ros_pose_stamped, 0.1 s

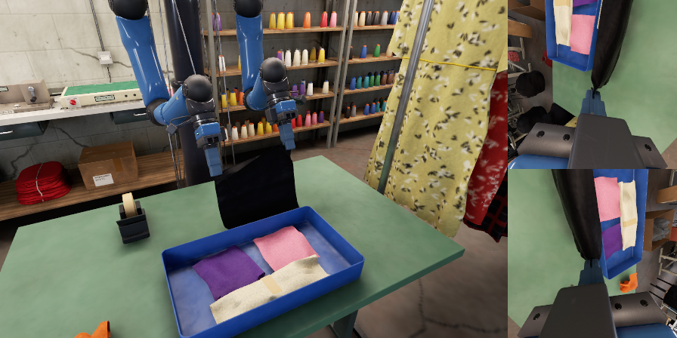R 588 -112 177, 49 0 -87, 87 0 49, 2. L 585 117 205, 50 0 -87, -87 0 -50, 2. Base. Camera 1225 -290 548, -79 36 -49, 42 91 -1
right_pose: {position: {x: 0.5884, y: -0.1120, z: 0.1768}, orientation: {x: 0.684, y: 0.684, z: 0.178, w: 0.180}}
right_gripper: {position: 0.0017}
left_pose: {position: {x: 0.5846, y: 0.1167, z: 0.2051}, orientation: {x: -0.684, y: 0.682, z: -0.184, w: 0.183}}
left_gripper: {position: 0.0018}
base: {forward: 0.0000, left: 0.0000, turn_left: 0.000}

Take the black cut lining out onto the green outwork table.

right_pose: {position: {x: 0.5724, y: -0.1117, z: 0.1634}, orientation: {x: 0.683, y: 0.683, z: 0.180, w: 0.183}}
right_gripper: {position: 0.0028}
left_pose: {position: {x: 0.5666, y: 0.1163, z: 0.1908}, orientation: {x: -0.684, y: 0.682, z: -0.184, w: 0.183}}
left_gripper: {position: 0.0030}
base: {forward: 0.0001, left: 0.0000, turn_left: 0.000}
